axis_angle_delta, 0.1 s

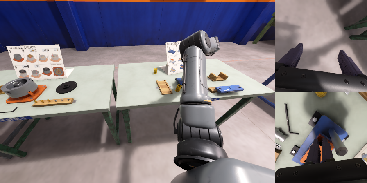R -36 -822 957, 0 0 -100, 94 -34 0, 11. L 503 96 635, 23 -25 -94, -36 -92 16, 94. Base. Head -73 43. Camera 184 -79 1397, 21 -70 -68, -96 -29 0

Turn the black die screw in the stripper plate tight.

right position: 0.0 0.0 0.0; rotation: 0.01 0.01 -1.00 1.0; gripper: 0.0
left position: 0.0 0.0 0.0
base: 0.0 0.0 0.0
head: 0.1 0.1
